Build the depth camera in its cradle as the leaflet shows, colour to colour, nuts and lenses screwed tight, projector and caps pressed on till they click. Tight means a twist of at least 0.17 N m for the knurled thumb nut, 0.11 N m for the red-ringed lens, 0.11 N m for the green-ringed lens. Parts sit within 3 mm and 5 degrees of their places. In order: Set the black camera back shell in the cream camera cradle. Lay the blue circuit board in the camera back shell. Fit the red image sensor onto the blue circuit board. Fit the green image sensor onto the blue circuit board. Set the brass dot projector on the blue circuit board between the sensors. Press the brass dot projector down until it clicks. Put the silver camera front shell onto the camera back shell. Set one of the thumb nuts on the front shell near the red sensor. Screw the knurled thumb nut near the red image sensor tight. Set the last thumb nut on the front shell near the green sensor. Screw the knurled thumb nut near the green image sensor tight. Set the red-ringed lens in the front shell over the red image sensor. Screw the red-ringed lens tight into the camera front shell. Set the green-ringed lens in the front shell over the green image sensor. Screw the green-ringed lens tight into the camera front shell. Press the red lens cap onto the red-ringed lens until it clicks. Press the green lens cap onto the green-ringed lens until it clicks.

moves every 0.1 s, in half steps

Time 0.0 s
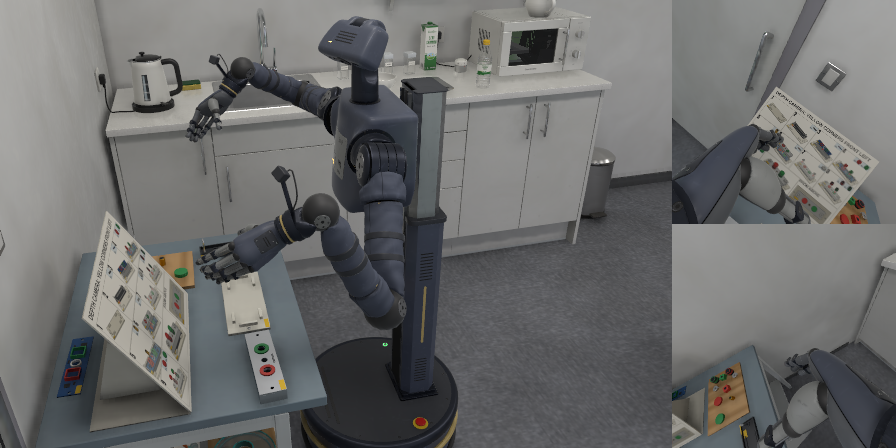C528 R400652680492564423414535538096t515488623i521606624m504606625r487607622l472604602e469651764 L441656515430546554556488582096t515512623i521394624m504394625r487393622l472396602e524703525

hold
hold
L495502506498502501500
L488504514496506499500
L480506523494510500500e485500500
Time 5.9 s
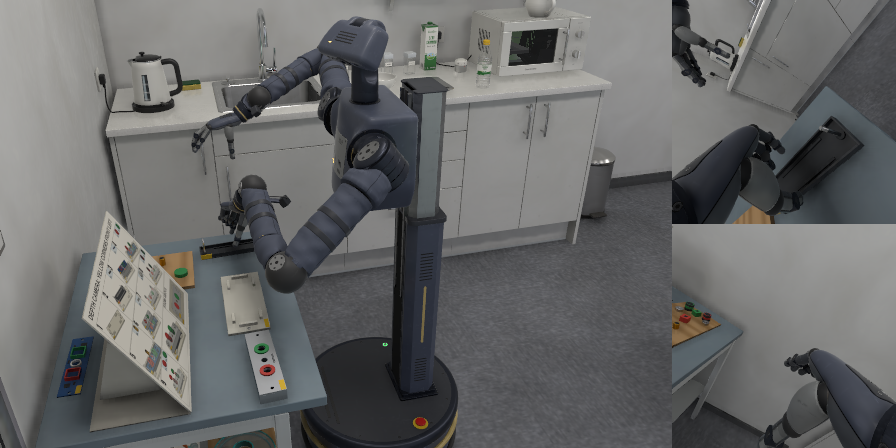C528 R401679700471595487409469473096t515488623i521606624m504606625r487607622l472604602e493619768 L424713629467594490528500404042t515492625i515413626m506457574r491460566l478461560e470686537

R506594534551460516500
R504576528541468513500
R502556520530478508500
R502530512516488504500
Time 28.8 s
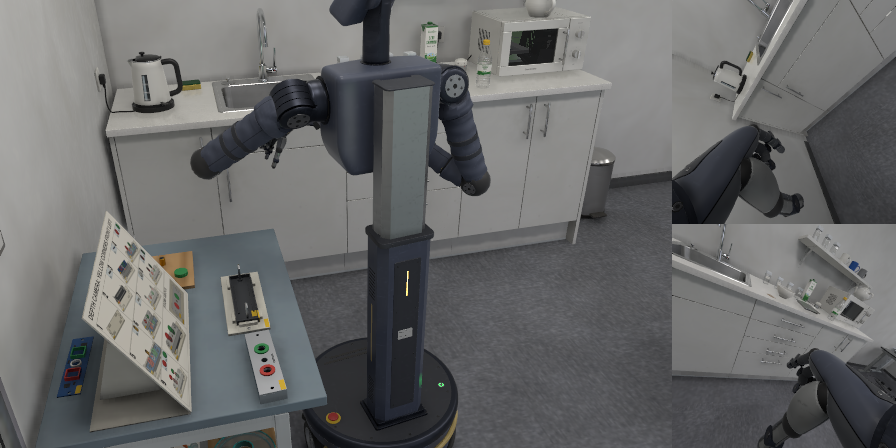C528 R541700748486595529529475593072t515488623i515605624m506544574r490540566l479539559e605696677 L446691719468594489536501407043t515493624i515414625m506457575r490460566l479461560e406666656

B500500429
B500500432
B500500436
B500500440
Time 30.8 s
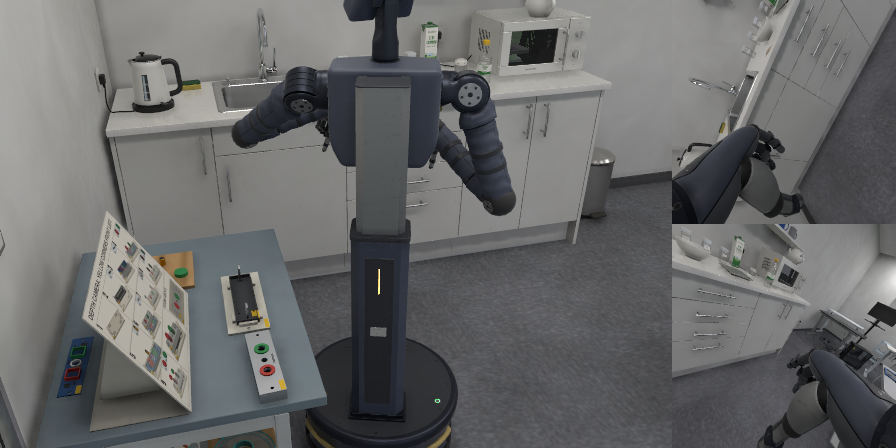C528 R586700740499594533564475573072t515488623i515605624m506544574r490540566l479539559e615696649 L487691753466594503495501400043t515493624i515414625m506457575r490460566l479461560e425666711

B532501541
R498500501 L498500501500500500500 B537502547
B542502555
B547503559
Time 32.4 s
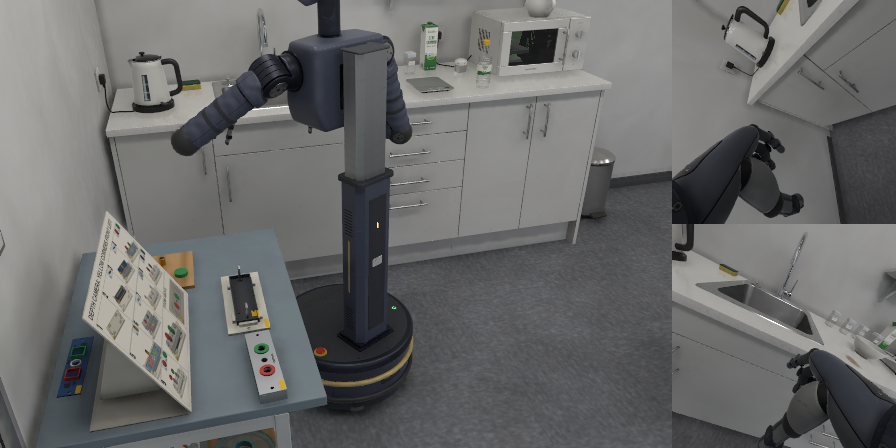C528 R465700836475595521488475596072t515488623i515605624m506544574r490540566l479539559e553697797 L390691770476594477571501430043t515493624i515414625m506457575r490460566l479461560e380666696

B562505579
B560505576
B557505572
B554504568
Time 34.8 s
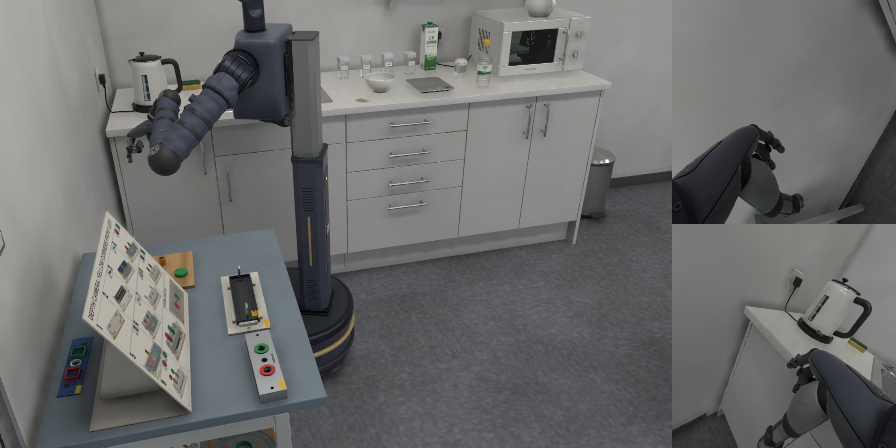C528 R351700820467594500429475566072t515488623i515605624m506544574r490540566l479539559e443696847 L335691721496594466600501492043t515493624i515414625m506457575r490460566l479461560e375666659

B506502548
B506502551
B506502554
B507502558
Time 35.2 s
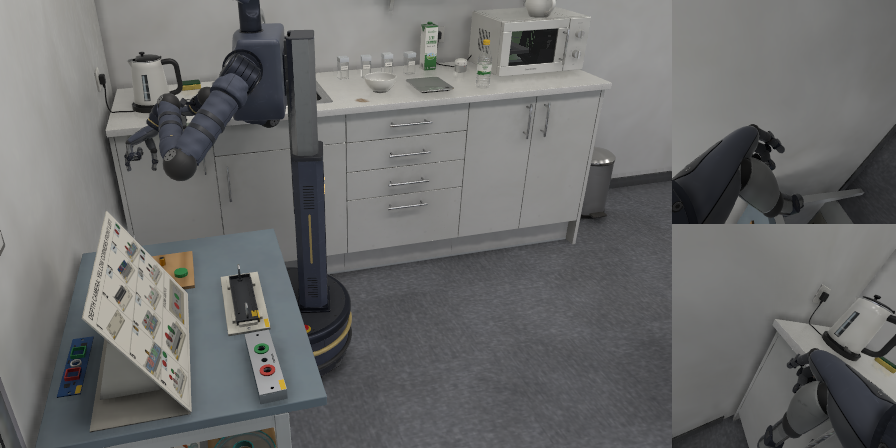C528 R340700805468595495419475554072t515488623i515605624m506544574r490540566l479539559e427696846 L340691705502594466600501508043t515493624i515414625m506457575r490460566l479461560e389666649

B507502562
R499500498 B507502565
B507502569
L502500499 B508502573
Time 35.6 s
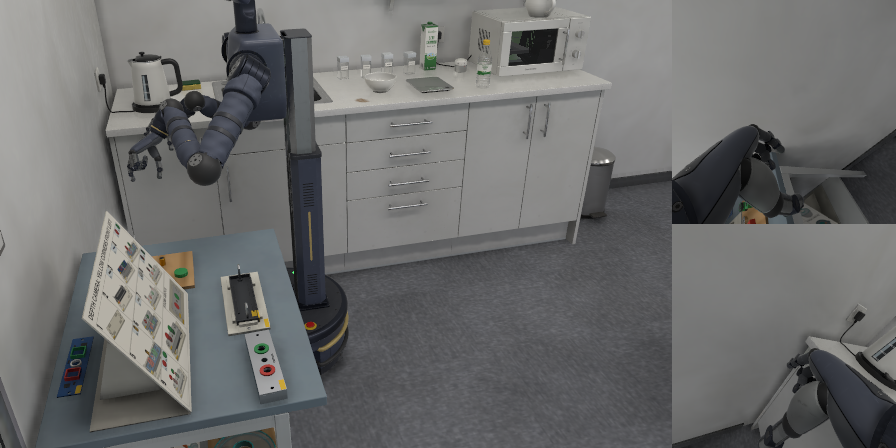C528 R330700783469594489410475537072t515488623i515605624m506544574r490540566l479539559e407697841 L349691685508594467596501527043t515493624i515414625m506457575r490460566l479461560e409666640

B509502575
B509502577
B509502578
B509502581
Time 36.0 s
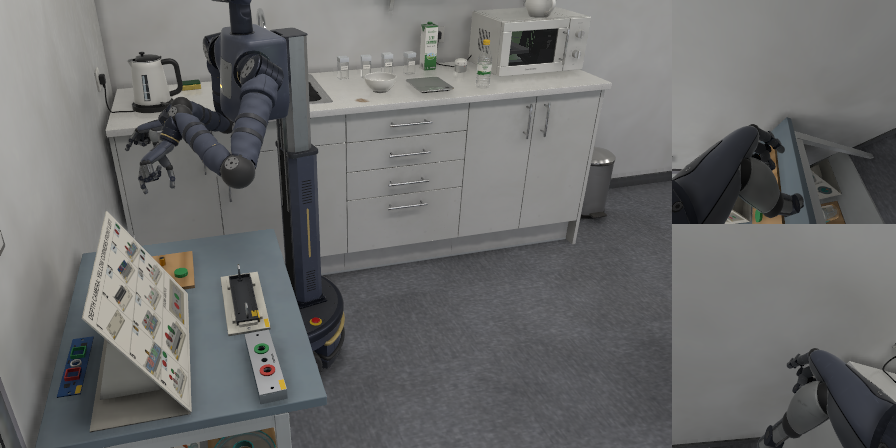C528 R324700756473595482404475515072t515488623i515605624m506544574r490540566l479539559e385697830 L365691665516594470587501549043t515493624i515414625m506457575r490460566l479461560e434666635

L502498499 B509503583
B509503585
B510503585
B510503586
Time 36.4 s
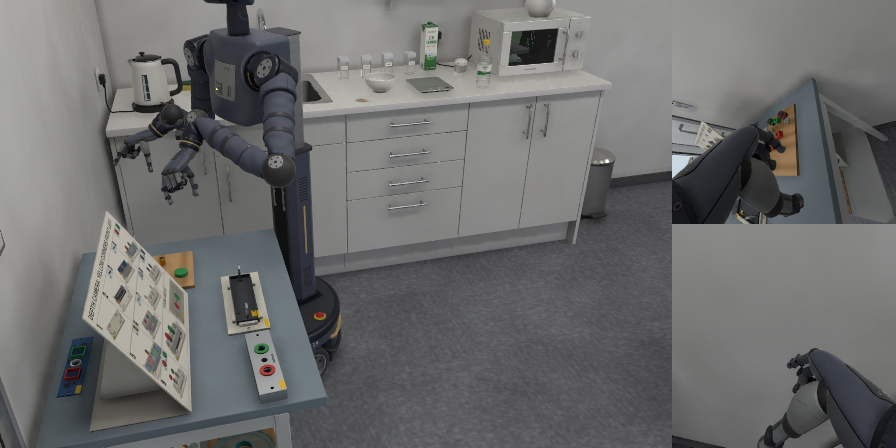C528 R325700726478595476404475490072t515488623i515605624m506544574r490540566l479539559e366697812 L388691648523594475572501569043t515493624i515414625m506457575r490460566l479461560e462666637

B510503586
B510503587
B510503587
B510503586
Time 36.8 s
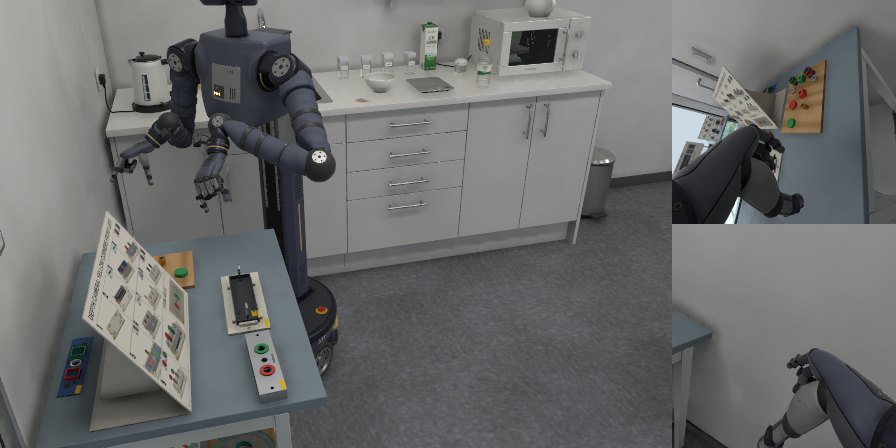C528 R334700695485595471409475466072t515488623i515605624m506544574r490540566l479539559e350697790 L415691637528594482551501586043t515493624i515414625m506457575r490460566l479461560e489666645

B510503586
B510503585
B510503583
B509503581
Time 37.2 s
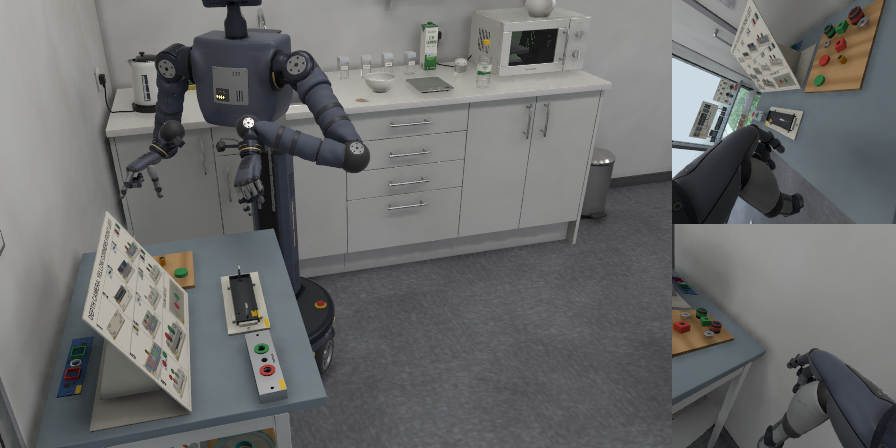C528 R350700669493595468421475443072t515488623i515605624m506544574r490540566l479539559e342697764 L444691634532594490527501596043t515493624i515414625m506457575r490460566l479461560e513666661

B509503579
B509503578
B508503575
B507503572
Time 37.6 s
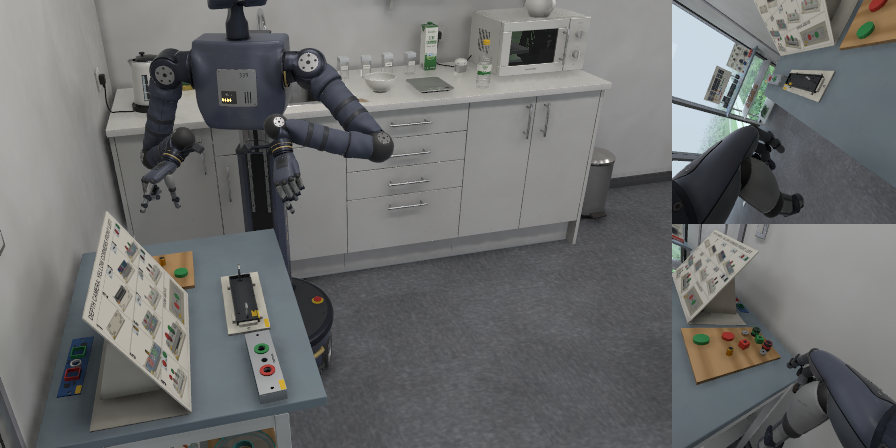C528 R370700648501595467437475426072t515488623i515605624m506544574r490540566l479539559e340697739 L470691637534594498504501600043t515493624i515414625m506457575r490460566l479461560e531666679

B507504570
B506504568
B506504565
B506504563
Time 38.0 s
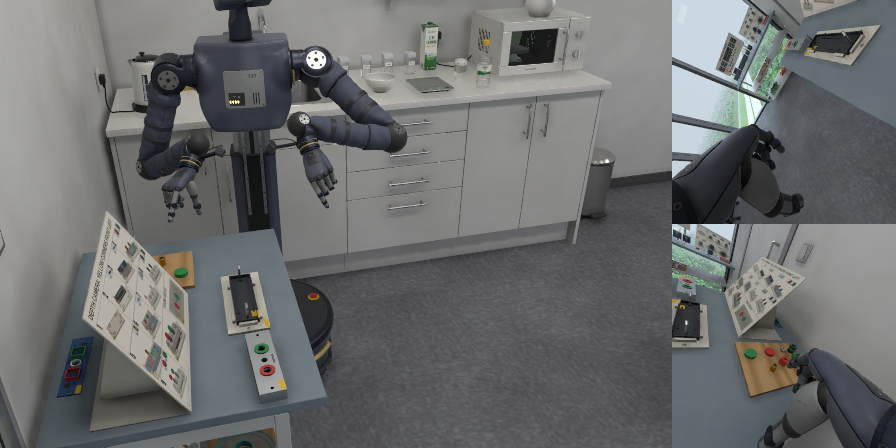C528 R392700635508595468454475415072t515488623i515605624m506544574r490540566l479539559e343697718 L491691645533594505483501599043t515493624i515414625m506457575r490460566l479461560e542666699

B505504559
B505504555
L498500501 B505504553
B505504548
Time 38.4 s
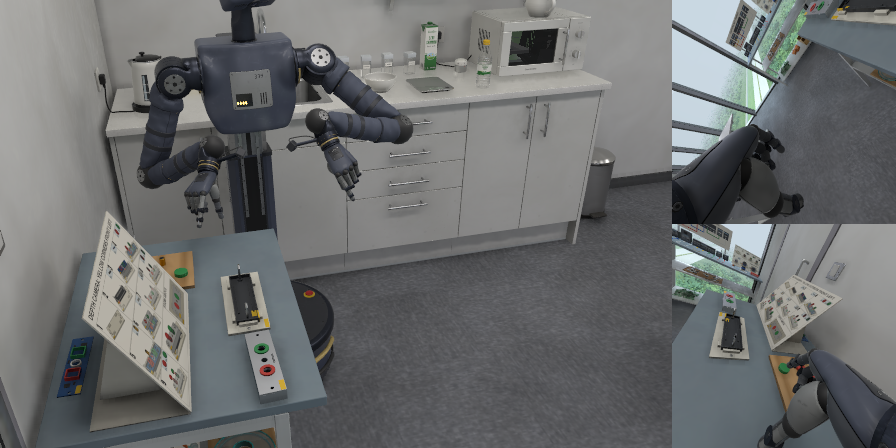C528 R411700628513594470469475408072t515488623i515605624m506544574r490540566l479539559e349697702 L507691654532594510467501594043t515493624i515414625m506457575r490460566l479461560e548666716

B504504543
R498500501 B504504539
B503504535
B503504531
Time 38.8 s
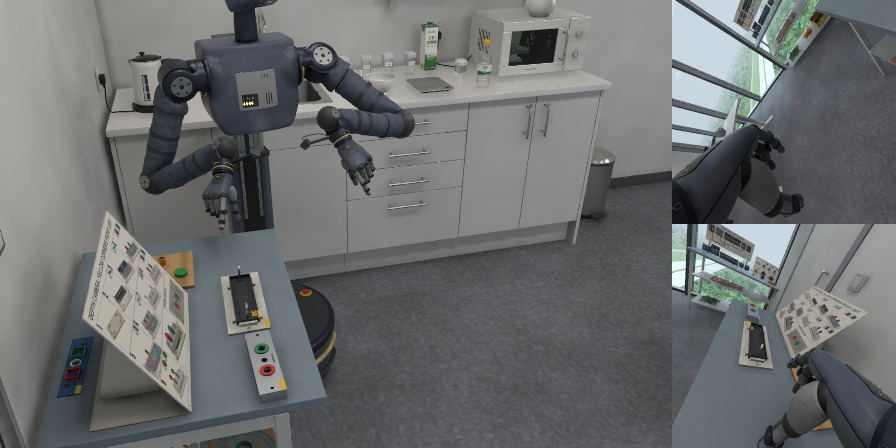C528 R424700626516595472480475405072t515488623i515605624m506544574r490540566l479539559e354696691 L517691662531594514456501590043t515493624i515414625m506457575r490460566l479461560e551666729

B503504527
B502504521
L499500498 B502504515
R496500501 L498498499 B501504512
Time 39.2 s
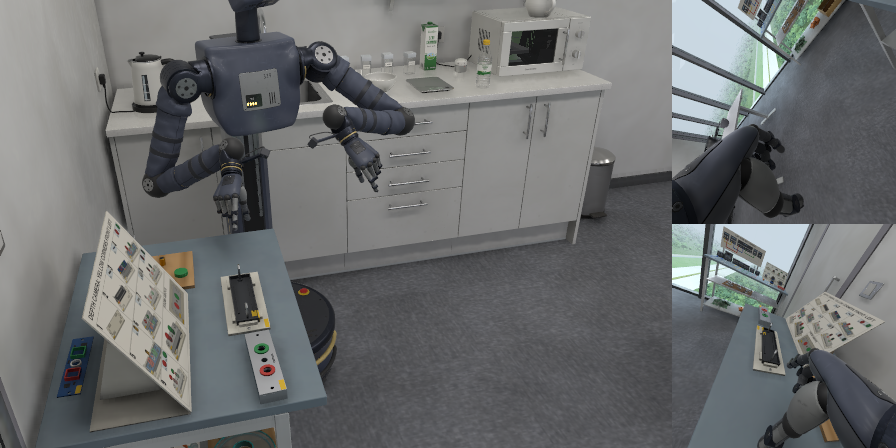C528 R431700625518595473486475404072t515488623i515605624m506544574r490540566l479539559e357696686 L522691667530594516450501587043t515493624i515414625m506457575r490460566l479461560e551666736

hold
hold
L498500501
hold
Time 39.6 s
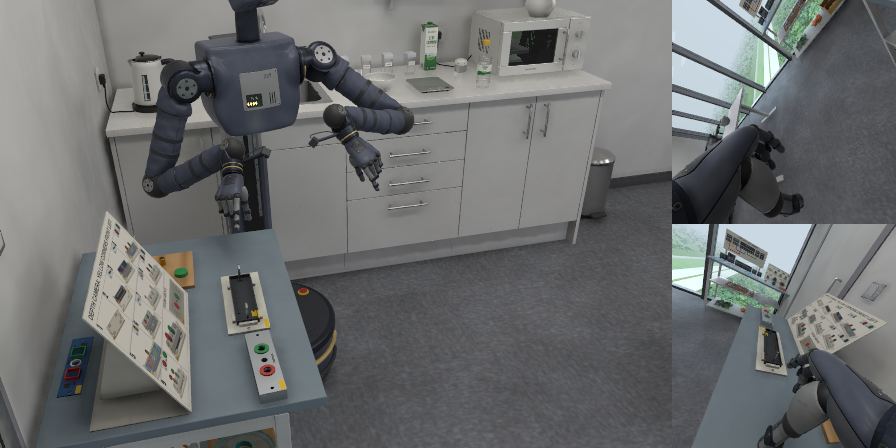C528 R432700625519594473487475404072t515488623i515605624m506544574r490540566l479539559e357696685 L522691668530594516450501586043t515493624i515414625m506457575r490460566l479461560e551666737

hold
hold
B500500500
hold
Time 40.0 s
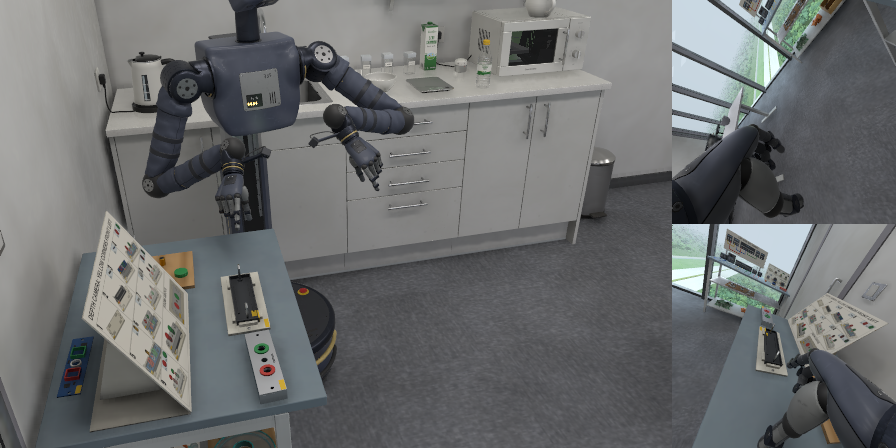C528 R432700625519595473487475404072t515488623i515605624m506544574r490540566l479539559e357696685 L522691668530594516449501586043t515493624i515414625m506457575r490460566l479461560e551666737

hold
hold
hold
hold
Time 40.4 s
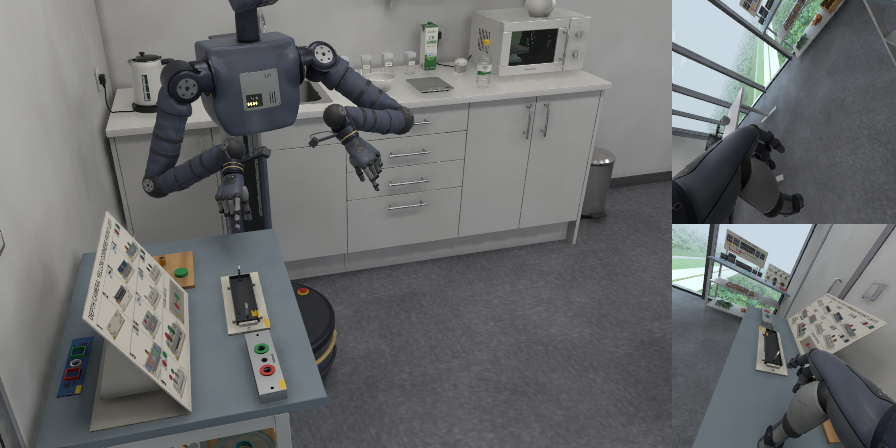C528 R432700625519594473487475404072t515488623i515605624m506544574r490540566l479539559e357696685 L522691669530594516449501586043t515493624i515414625m506457575r490460566l479461560e551666737

hold
hold
hold
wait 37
R498500499t500501500i500498501
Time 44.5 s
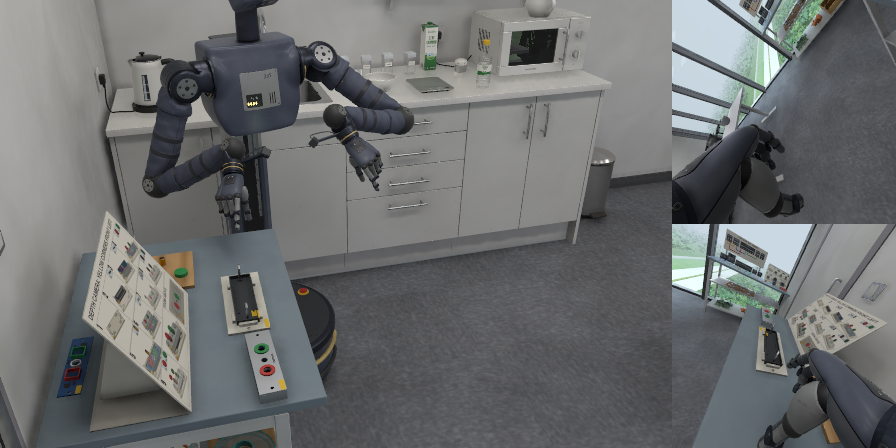C528 R432700625519594473487475404072t515488623i515605624m506544574r490540566l479539559e357696685 L522691668530594516449501586043t515493624i515414625m506457575r490460566l479461560e551666737

R479500487499506496500t500509502i500485502
R459502475500514492500t500512501i500483501
R437504463498522488500t500515501i500487500
R422504455498528486500t500511500i500490500e451478517
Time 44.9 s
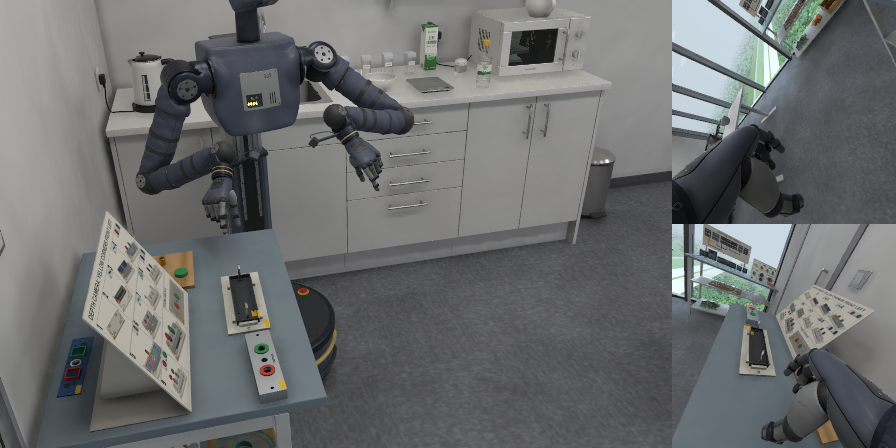C528 R422700619521593470474476407049t515502625i515588625m506544574r490540566l479539559e352694688 L522691668530594516449501586043t515493624i515414625m506457575r490460566l479461560e551666737

R416504450497530484500t500511500i500487500e449476517
R414504449497530482500t500512500i500488500e456478520
R413506447497530484500t500511500i500495500e465482521
R413504447497530484500t500499500i500499500e472484519
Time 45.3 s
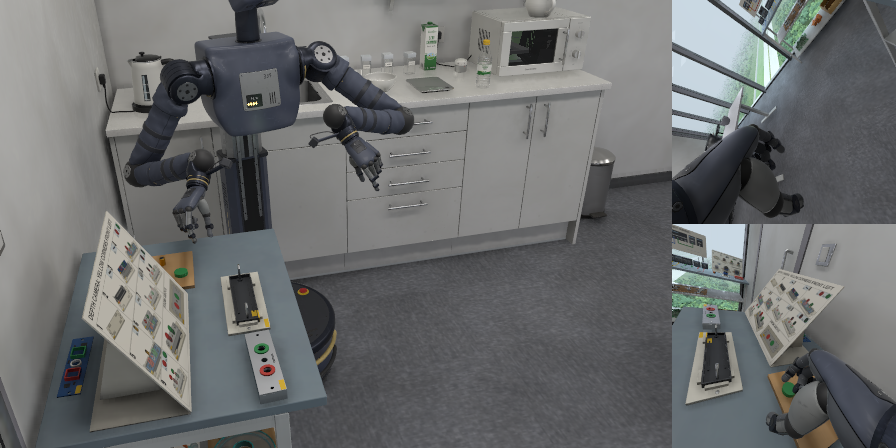C528 R404701607525589463451479415030t515515625i515577625m506544574r490540566l479539559e342689691 L522691668530594516449501586043t515493624i515414625m506457575r490460566l479461560e551667737

R414504449497530484500t500506499i501490498m500500499r500500499l500500499e480488516
R414506449497530484500t500501500i500498500m500499500r501500500l501500500e487492512
R415506448497530484500t500504500m500500501r501500500e494494508
R415504448497530484500t500506499i500497500m500500501r500501500e499498502
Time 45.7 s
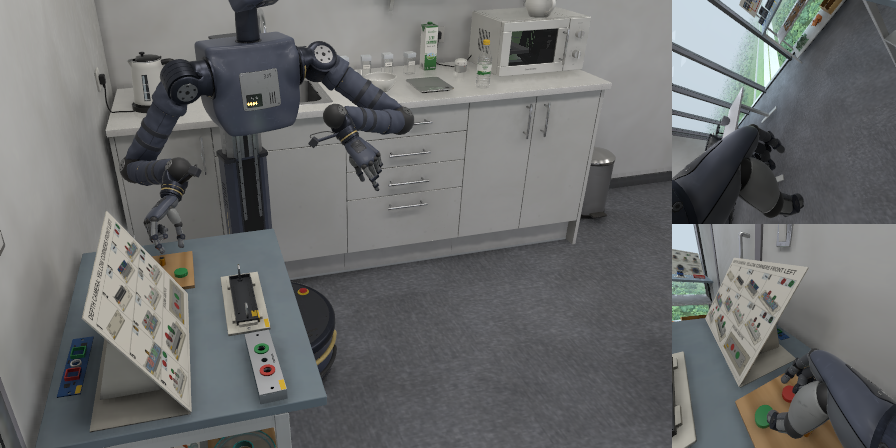C528 R385702595528585456431486429027t515517624i515574625m506543574r491540566l479539559e339687694 L522691668530594516449501586043t515493624i515414625m506457575r490460566l479461560e551666737

R414504449497532484500t501517497i502484497m500500497r499500497l500500498e501502498
R414504449497532484500t500501500i500501500m500501500r499500500l499500500e505504490
R415504448497530484500i499507501m500500501l500500501e506504486
R417506448498528486500m500500502e508504479
